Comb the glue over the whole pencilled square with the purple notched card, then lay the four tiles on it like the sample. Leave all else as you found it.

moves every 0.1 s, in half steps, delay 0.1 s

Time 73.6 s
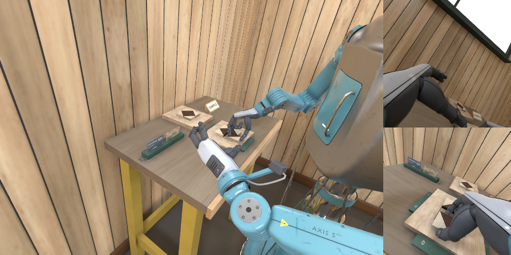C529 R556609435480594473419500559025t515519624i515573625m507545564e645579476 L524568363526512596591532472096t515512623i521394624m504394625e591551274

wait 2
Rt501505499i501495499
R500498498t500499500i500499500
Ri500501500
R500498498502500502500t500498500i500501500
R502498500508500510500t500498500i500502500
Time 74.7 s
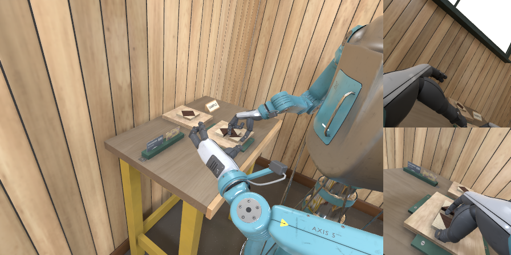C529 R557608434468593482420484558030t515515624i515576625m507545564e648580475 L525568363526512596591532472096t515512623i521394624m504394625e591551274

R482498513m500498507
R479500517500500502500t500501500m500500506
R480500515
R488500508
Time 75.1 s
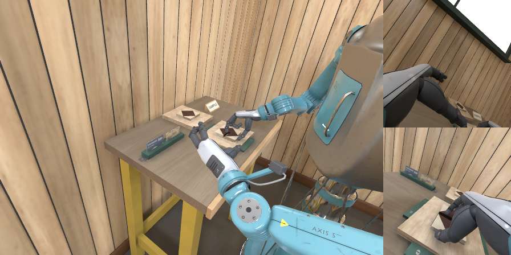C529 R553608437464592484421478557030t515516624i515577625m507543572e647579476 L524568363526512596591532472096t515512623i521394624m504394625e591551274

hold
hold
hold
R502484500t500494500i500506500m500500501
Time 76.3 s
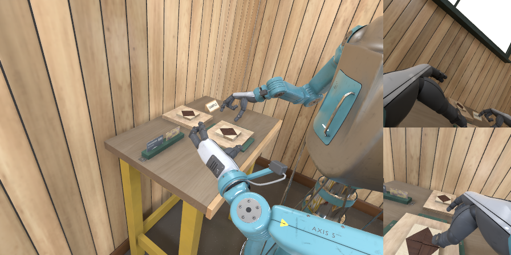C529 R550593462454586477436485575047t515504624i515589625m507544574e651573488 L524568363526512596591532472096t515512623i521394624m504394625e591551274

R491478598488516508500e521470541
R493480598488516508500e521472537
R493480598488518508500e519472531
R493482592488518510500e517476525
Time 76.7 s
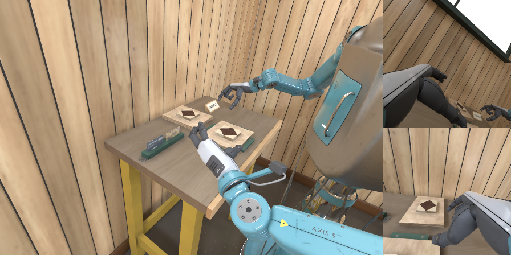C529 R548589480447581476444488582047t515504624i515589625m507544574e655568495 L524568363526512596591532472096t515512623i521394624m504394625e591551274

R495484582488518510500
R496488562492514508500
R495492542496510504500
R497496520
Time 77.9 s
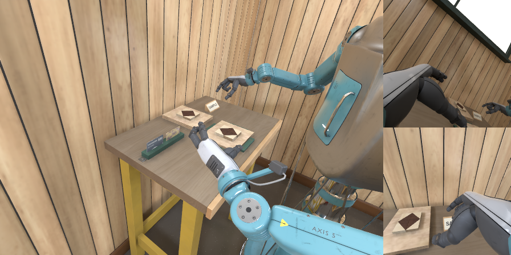C529 R546585497439576477456491589047t515504624i515589625m507544574e658564499 L524568363526512596591532472096t515512623i521394624m504394625e591551274

hold
hold
hold
hold
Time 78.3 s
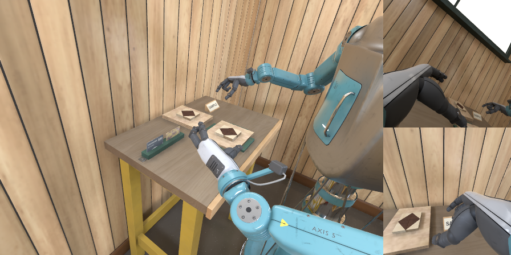C529 R546585497439576477456491589047t515504624i515589625m507544574e658564499 L524568363526512596591532472096t515512623i521394624m504394625e591551274

done
